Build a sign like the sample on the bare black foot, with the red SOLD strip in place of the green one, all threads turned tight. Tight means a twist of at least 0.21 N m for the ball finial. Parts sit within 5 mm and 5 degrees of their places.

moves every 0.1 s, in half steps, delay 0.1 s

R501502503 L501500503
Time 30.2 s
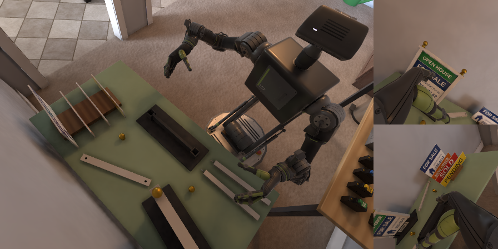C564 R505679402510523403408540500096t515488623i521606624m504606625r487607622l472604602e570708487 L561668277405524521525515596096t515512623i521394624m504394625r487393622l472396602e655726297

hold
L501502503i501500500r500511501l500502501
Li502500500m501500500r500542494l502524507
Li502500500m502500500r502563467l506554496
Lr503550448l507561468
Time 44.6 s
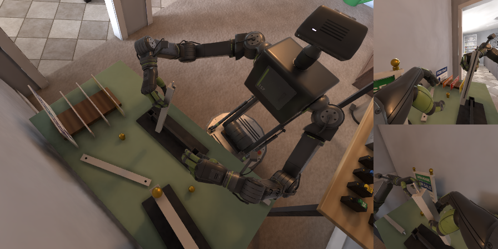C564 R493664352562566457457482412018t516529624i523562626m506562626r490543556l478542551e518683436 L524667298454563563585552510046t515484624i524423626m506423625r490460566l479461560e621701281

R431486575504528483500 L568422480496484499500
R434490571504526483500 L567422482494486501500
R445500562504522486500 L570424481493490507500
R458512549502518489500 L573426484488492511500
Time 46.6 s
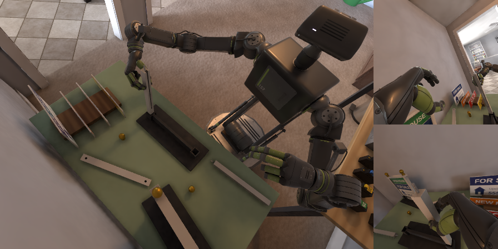C564 R473670372561557445433500426018t515529624i523562626m506562625r490543556l478542551e519679448 L561627287430557543564577502046t515484624i524423626m506423625r490460566l479461560e639689267

R502514504
R502510504
hold
hold
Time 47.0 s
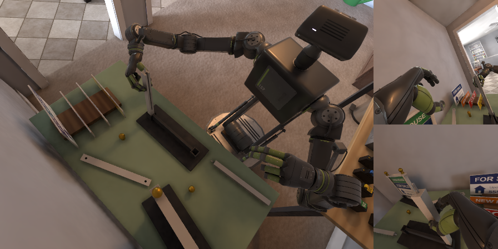C564 R473672372561557445433500426018t515529624i523562626m506562625r490543556l478542551e519681448 L561627287430557543564577502046t515484624i524423626m506423625r490460566l479461560e639689267

hold
R501506503
R501510503
R501520503
R501528503
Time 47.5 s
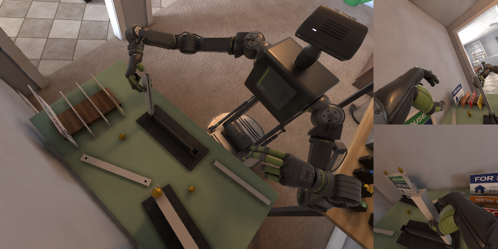C564 R473674372561557445433500426018t515529624i523562626m506562625r490543556l478542551e519681448 L561627287430557543564577502046t515484624i524423626m506423625r490460566l479461560e639689267

R501534503
R501534503500502500500
R501530503
R501524503500500500500
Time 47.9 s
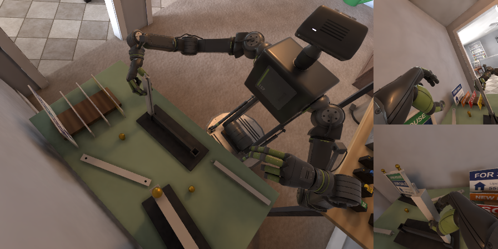C564 R473681372561557445432501426018t515529624i523562626m506562625r490543556l478542551e521685449 L561627287430557543564577502046t515484624i524423626m506423625r490460566l479461560e639689267

R501516503
R501510503
hold
hold
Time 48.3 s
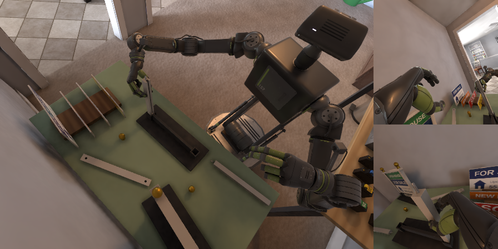C564 R473683372561557445433500426018t515529624i523562626m506562625r490543556l478542551e521686450 L561627287430557543564577502046t515484624i524423626m506423625r490460566l479461560e639689267

Rt501514496i499492498m499492497
Rt500499500i500499500m500499500
Rt500498500i500502500m500502500
Rt500497500i500504500m500504500
Rt500492499i500511499m500511499r500499502l500499501
Rt500487500i500514500m500514500r500497503l501497503
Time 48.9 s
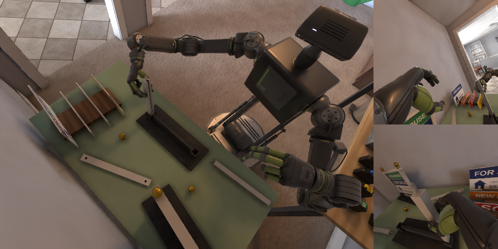C564 R473683372561557445433501426023t515526624i523565626m506565626r490543556l478542551e521686450 L561627287430557543564577502046t515484624i524423626m506423625r490460566l479461560e639689267

Rt500491500i500510500m500510500r500498506l500499504
Rt500496500r500499504l500499503
Rl500501504
Rt500501500r500500502l501499504
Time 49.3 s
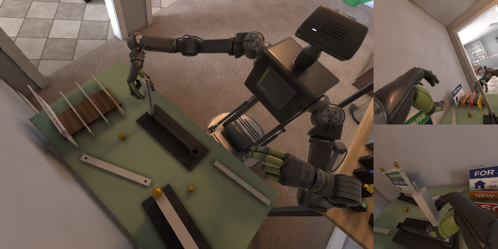C564 R473684372561557445433501426047t515515624i523577626m506577626r490540561l478540555e521686450 L561627287430557543564577502046t515484624i524423626m506423625r490460566l479461560e639689267

Rl501499504
Rr500500502
R499500504r500500502
R498498506r500500502
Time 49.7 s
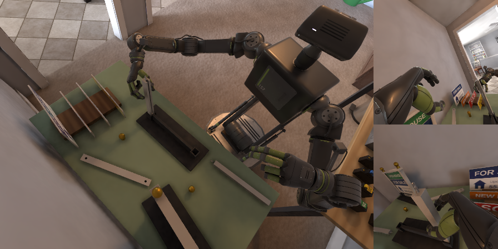C564 R473683372561557445433501426046t515516624i523577626m506578626r490540563l479539559e521686450 L561627287430557543564577502046t515484624i524423626m506423625r490460566l479461560e639689267

R493494510r500500502
R487488516
R486486524501502498500
R489488538502504497500
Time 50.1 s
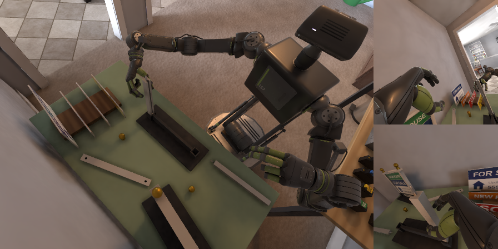C564 R471682374561557445432500426046t515516624i523577626m506578626r490540566l479539560e521684449 L561627287430557543564577502046t515484624i524423626m506423625r490460566l479461560e639689267

R498496554503512495500
R514508567507524493500e529502576
R527516571508534491500e547504603
R534520568506540492500e561490617
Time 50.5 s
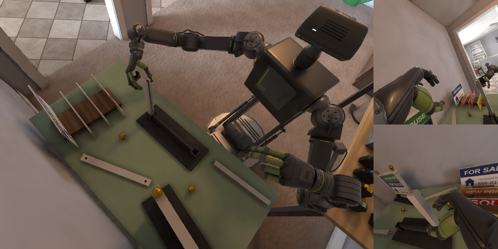C564 R470681384557557441426506433046t515516624i523577626m506578626r490540566l479539560e524684459 L561627287430557543564577502046t515484624i524423626m506423625r490460566l479461560e639689267

R536522558503540492500e566470614
R528518540502532494500
R520514528502524497500
R516514523502522497500
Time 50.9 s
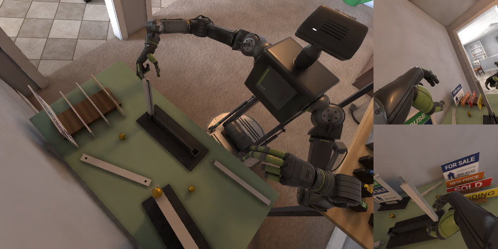C564 R476684396542557429410512457046t515516624i523577626m506578626r490540566l479539560e538679482 L561627288430557543564577502046t515484624i524423626m506423625r490460566l479461560e639689267

R514512522501520498500e530472534
R517512521501520498500e529498524
R521514526499526497500e537532520
R523512530501534498500e544550517
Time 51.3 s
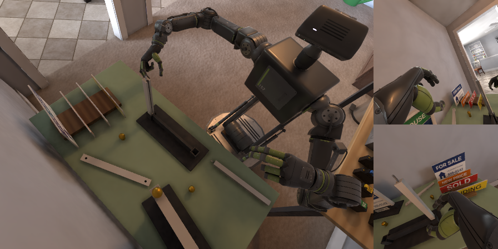C564 R478686399530557424405514472046t515516624i523577626m506578626r490540566l479539560e545674491 L561627287430557543564577502046t515484624i524423626m506423625r490460566l479461560e639689267

R517510528500530500500e536540512
R509504518500520500500
R505504511
R501502506500502500500
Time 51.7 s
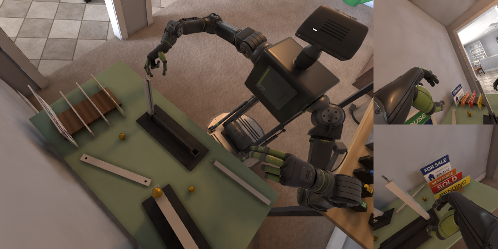C564 R481687404514557419401514493046t515516624i523577626m506578626r490540566l479539560e554683493 L561627287430557543564577502046t515484624i524423626m506423625r490460566l479461560e639689267

hold
hold
hold
R501496503e496486499 L502494504e498488499
R501484503e496474499 L501482503e498474499
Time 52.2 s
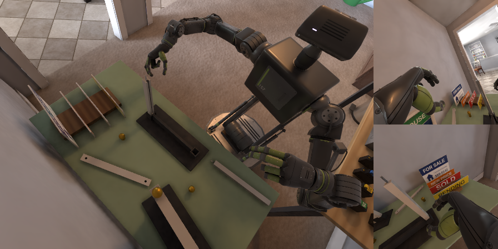C564 R482687404513557419401514494046t515516624i523577626m506578626r490540566l479539560e554684493 L561627287430557543564577502046t515484624i524423626m506423625r490460566l479461560e639689267

R501468503e496458499 L501466503e497460498
R502456504e494448501 L501456503e495450497
R502448504e493444500 L502450504e493444496
R502454501e493446500 L502452504e495446497
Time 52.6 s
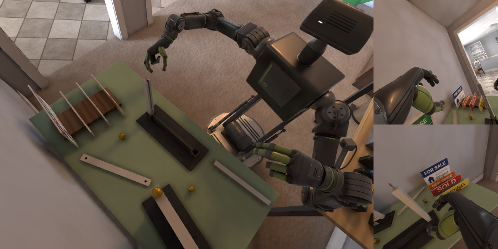C564 R482679405513557419401514494046t515516624i523577626m506578626r490540566l479539560e554677493 L561619287430557543564577502046t515484624i524423626m506423625r490460566l479461560e639682266

R501458503e493448500 L499456504e494450498
R501464503e496452499 L499462504e496456499
R501464503e496452499 L501462503e497456501
R501460503e496450499 L502458504e498452499
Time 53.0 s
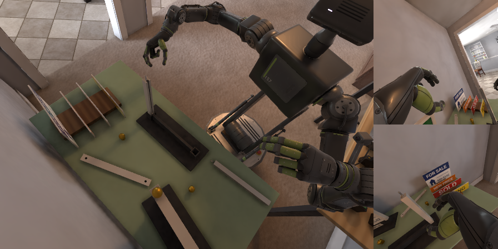C564 R482669404514557419401515494046t515516624i523577626m506578626r490540566l479539560e554668493 L561609287430557543564577502046t515484624i524423626m506423625r490460566l479461560e638672266

R502462504e497450501 L502462504e498456499
R502476504e499458502 L502476504e501468503
R501492503 Le501484503
L499500504
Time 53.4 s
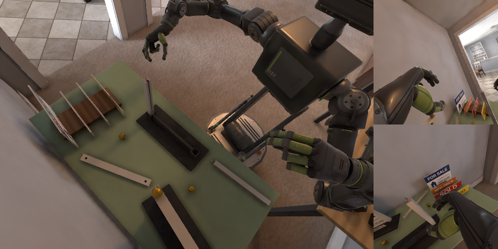C564 R482662404514557419401514494046t515516624i523577626m506578626r490540566l479539560e554659493 L561602287430557543564577502046t515484624i524423626m506423625r490460566l479461560e639664266

hold
hold
hold
hold
B500496502
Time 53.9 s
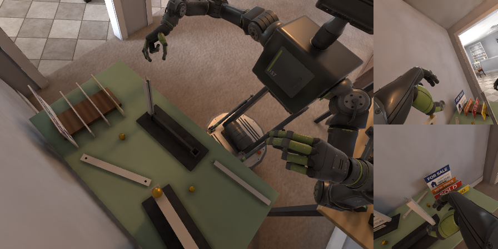C564 R482662404514557419401514494046t515516624i523577626m506578626r490540566l479539560e554659493 L561602288430557543564577502046t515484624i524423626m506423625r490460566l479461560e639664267

B500490506
B501483510
B501477514
B502470517
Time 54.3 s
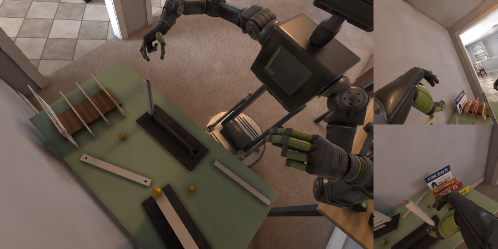C564 R479662405515557419401514492046t515516624i523577626m506578626r490540566l479539560e550659495 L560602290429557541564577504046t515484624i524423626m506423625r490460566l479461560e639664270

B502464521
B502459524
B503454527
B504449529
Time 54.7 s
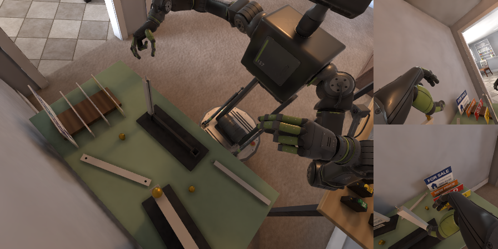C564 R468662408520557421402514485046t515516624i523577626m506578626r490540566l479539560e535659502 L557602299427557536564577508046t515484624i524423626m506423625r490460566l479461560e637664282

B504445532
B504442534
B504439536
B504436538
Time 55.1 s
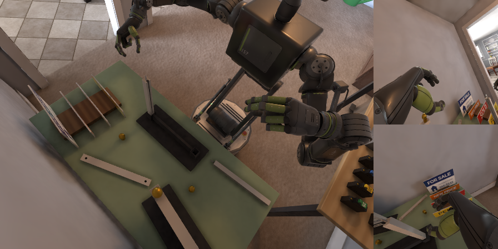C564 R451662410528557423404515476046t515516624i523577626m506578626r490540566l479539560e509659510 L550602310423557529563577514046t515484624i524423626m506423625r490460566l479461560e632664302

B504434538
B504433538
B504433538
B504434538
